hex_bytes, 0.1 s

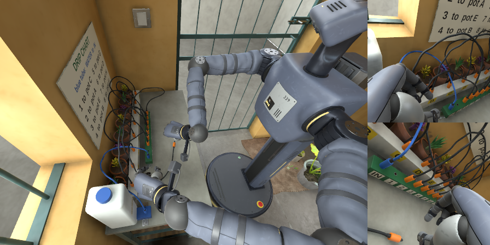R -20 656 476, 0 91 42, -95 -14 30, 9, tips 15 30 124, 15 64 126, 7 43 74, -10 40 66, -21 39 59. L -84 550 258, 3 65 76, 100 0 -4, 8, tips 15 -30 124, 15 -63 125, 6 -43 74, -10 -40 66, -22 -39 60. Base. Camera 751, 4 75 66, 100 -6 0

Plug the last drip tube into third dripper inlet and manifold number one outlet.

8417DC86D7F5741789E70800800800800800800800800800800800800800800800800800800800800800EA3800800800800800800800800800800800800800800800800800800
